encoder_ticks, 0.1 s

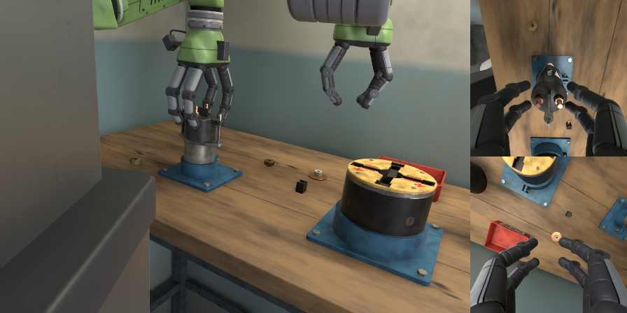R joints 19 -9 59 63 119 150 11, 484 -333 172, 1 0 -100, 2 100 0, 32, tips 18 -24 147, 18 24 146, -18 24 146, -18 -24 146. L joints -35 13 22 76 57 -144 -118, 458 -67 119, -1 0 -100, 87 -50 -1, 57, tips 18 36 147, 18 -37 147, -18 -37 147, -18 37 147. Torso joints 773. Camera -175 -173 274, 94 6 -34, 9 -99 7
2259,1951,2724,2764,3398,3751,2173,32,18,-24,147,18,24,146,-18,24,146,-18,-24,146,1650,2195,2296,2913,2700,406,711,57,18,36,147,18,-37,147,-18,-37,147,-18,37,147,773

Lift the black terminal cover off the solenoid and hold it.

2267,1952,2718,2771,3393,3758,2205,32,18,-24,147,18,24,147,-18,24,146,-18,-25,147,1650,2197,2282,2915,2682,430,694,57,18,36,147,18,-37,147,-18,-37,147,-18,36,147,773
